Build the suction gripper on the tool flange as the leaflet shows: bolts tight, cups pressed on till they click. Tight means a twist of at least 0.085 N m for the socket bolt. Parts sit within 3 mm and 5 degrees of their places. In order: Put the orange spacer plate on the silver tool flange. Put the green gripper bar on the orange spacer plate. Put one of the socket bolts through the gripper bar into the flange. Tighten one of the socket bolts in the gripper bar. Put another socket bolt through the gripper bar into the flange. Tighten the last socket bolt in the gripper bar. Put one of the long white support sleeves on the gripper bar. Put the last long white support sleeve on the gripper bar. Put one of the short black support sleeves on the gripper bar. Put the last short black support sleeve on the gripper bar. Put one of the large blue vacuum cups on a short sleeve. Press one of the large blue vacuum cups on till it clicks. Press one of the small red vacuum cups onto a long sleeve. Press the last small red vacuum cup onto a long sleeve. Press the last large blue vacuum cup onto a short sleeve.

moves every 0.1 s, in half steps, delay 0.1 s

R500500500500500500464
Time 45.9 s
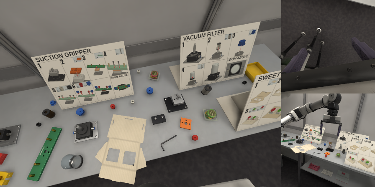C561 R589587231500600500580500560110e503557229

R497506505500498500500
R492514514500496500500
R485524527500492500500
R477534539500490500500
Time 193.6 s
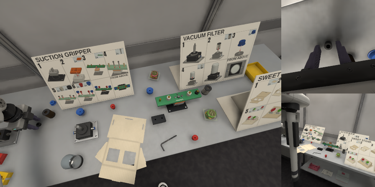C561 R358663296500600500479500598038e402603217

hold
hold
R500500500500500500462
hold
hold
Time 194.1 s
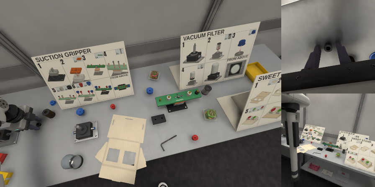C561 R358664296499600500479500598038e402604217

hold
hold
hold
R500498500
R500486500
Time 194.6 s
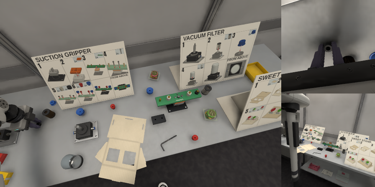C561 R358664296499600500479500598019e402604217

R500470500
R502452500
R508436500
R527424503
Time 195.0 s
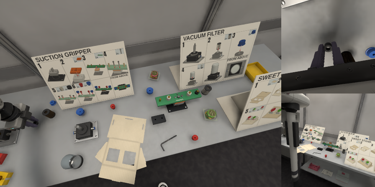C561 R358657296499600500479500598019e402602217

R546418508
R571432511
R588450514
R602470513
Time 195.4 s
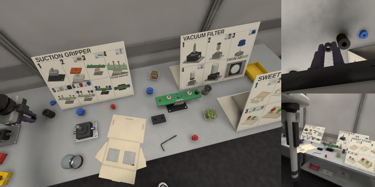C561 R372642298499600500479500598019e403593213

R609482516
R613490517
R613490517
R615490515
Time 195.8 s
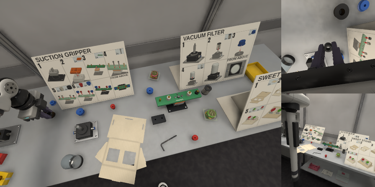C561 R392639301499600500479500598019e403591211

R615490515e499502516
R615490517e499502525
R616490519e499492529
R613490517e501484536
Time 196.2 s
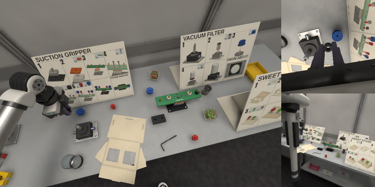C561 R415637303499600500479500598019e403591214

R613490517e503486546
R613490517e504486554
R615490517e505486558
R613488515e508484564
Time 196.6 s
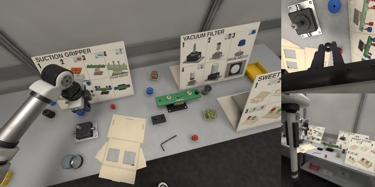C561 R439635307499600500479500598019e403587223

R613490515
R613490517
R615490517500502500500
R613490515
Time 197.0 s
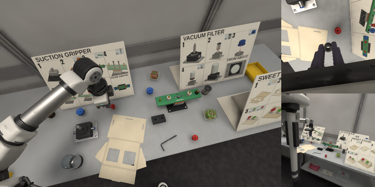C561 R462632310499600500479500598019e406583237

R613490515
R613490517
R613490517
R613490515
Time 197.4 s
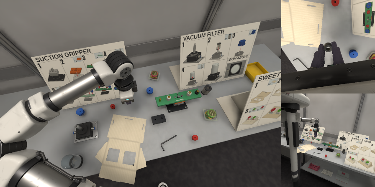C561 R486630313499600500480500598019e413578255

R613490515
R605490515
R594492513
R580496511
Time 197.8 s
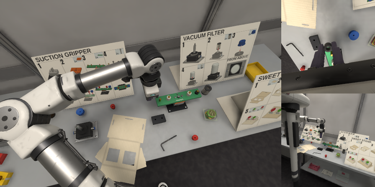C561 R508628315499600499480500598019e426574273

R565506510
R546524508
R531540504
R515544501
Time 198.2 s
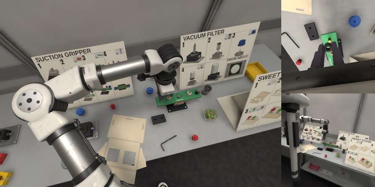C561 R520631317499600499480500598019e436572283

R504534501
R500518500
hold
hold
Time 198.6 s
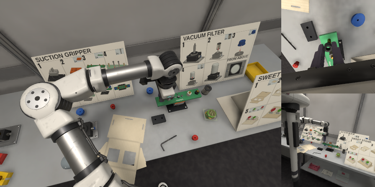C561 R521637317500600500480500598019e437575285

hold
R496506503
R495512505
R497514505
R498514502
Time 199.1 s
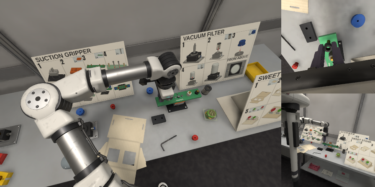C561 R521639318500600500480500598019e437576285

R500516500
R500522498
R500522500
R500520500
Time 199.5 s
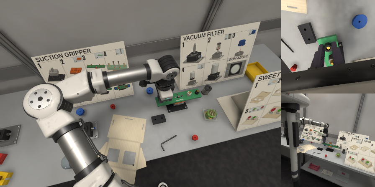C561 R521642318500600500480500598019e436578285

R500512500
hold
hold
R500500500500500500510
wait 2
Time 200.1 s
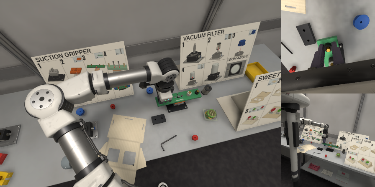C561 R521644318500600500480500598019e436579286

hold
hold
hold
R500498500
R500488500
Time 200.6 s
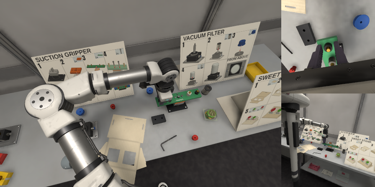C561 R521644318500600500480500598029e436579286

R500476500
R498462502
R497454507500500500529
R490460520
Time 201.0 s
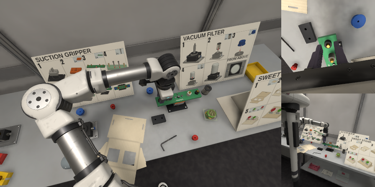C561 R520637318500600500480500598029e436576285

R484470534
R478488545
R475502552
R471514561
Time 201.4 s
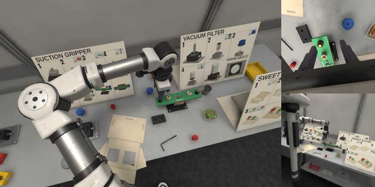C561 R517634327500600500480500598058e436575284

R466522568
R467536563
R473550552
R484558536
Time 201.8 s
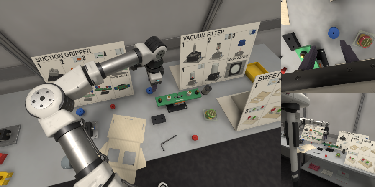C561 R511639338500600499480501598058e437579286

R492556520
R495544507
R498530502
R500516500
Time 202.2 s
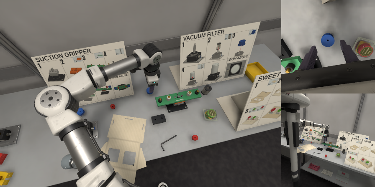C561 R509649342500600500480500598058e437584288

hold
hold
hold
R500512500
R502526498
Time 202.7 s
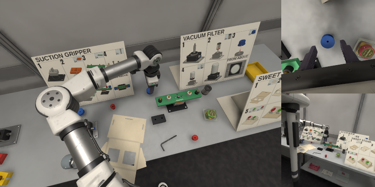C561 R509651342500600500480500598058e437585288

R502540498
R502546498
R500542500
R500532500
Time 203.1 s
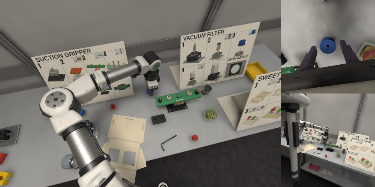C561 R509659342500600500480500598058e437589288

R500518500
hold
hold
R500500500500500500460
R500500500500500500460
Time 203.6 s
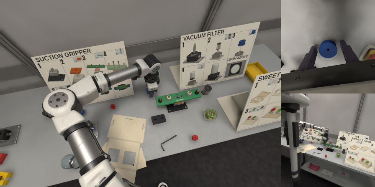C561 R509662342500600500480500598058e437591289

R500500500500500500460
hold
hold
R500500500500500500460
R500500500500500500490
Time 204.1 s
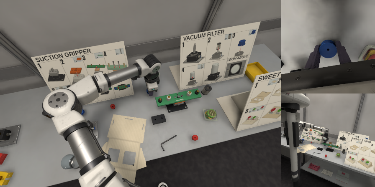C561 R509662342500600500480500598033e437591289

R500500500500500500490
R500498500500500500490
R500488500500500500490
R500474500500500500490e497492496
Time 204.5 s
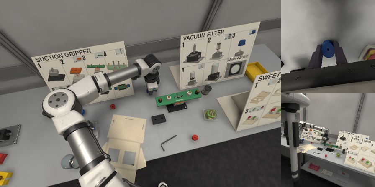C561 R509662342500600500480500598028e437591289

R502456500500500500490e500486498
R508442499500500500490
R526430495500500500490
R545430489500500500490
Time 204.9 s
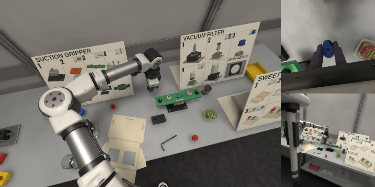C561 R511650341500600500480500598025e438586289

R567438487500498500490
R580452483
R592460480500500500500
R598462479
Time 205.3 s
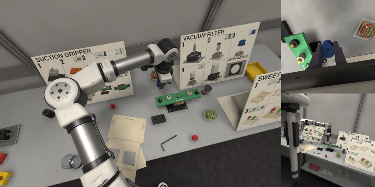C561 R525640338500600500479500598026e445581292

R602462479
R602464479
R598464479
R594466480
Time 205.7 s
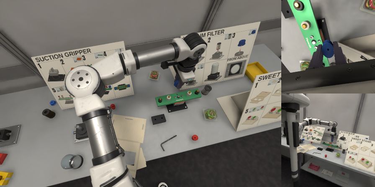C561 R545633334500600500479500598025e459576299

R584470482
R572476484
R559486487
R549496489
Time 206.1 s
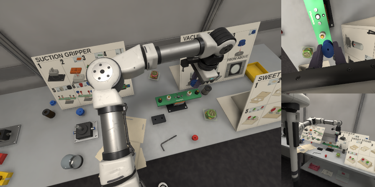C561 R562627330500600500479500598025e474573302

R537518493
R524534496
R512538498
R504530499
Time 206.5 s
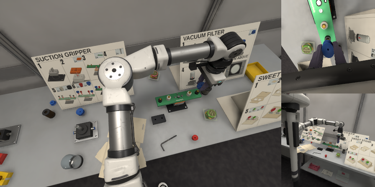C561 R568631328500600500479500598025e481574304

R500516500
hold
hold
hold
R500504500500498500509
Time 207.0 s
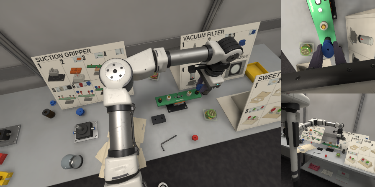C561 R569634328500600500479500598025e481576304

R500508500
R500510500
R500508498500500502509
R500506498500500502509
